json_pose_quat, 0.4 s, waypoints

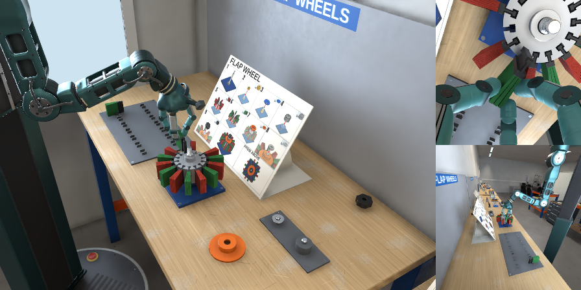R 355 220 133, 4 2 -100, -65 -76 -4, 16, tips 0 -18 152, 13 8 151, -14 8 151. Base. Camera 833 -650 765, -31 77 -56, 93 37 0
{"arm": {"position": [0.355, 0.220, 0.133], "rotation": [0.018, -0.939, 0.344, -0.012], "gripper": 0.016, "thumb": [0.000, -0.018, 0.152], "index": [0.013, 0.008, 0.151], "middle": [-0.014, 0.008, 0.151]}, "base": [0.000, 0.000, 0.000]}

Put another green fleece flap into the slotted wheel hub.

{"arm": {"position": [0.356, 0.219, 0.119], "rotation": [0.021, -0.940, 0.340, -0.009], "gripper": 0.001, "thumb": [0.000, -0.004, 0.146], "index": [0.011, 0.000, 0.149], "middle": [-0.011, -0.001, 0.147]}}
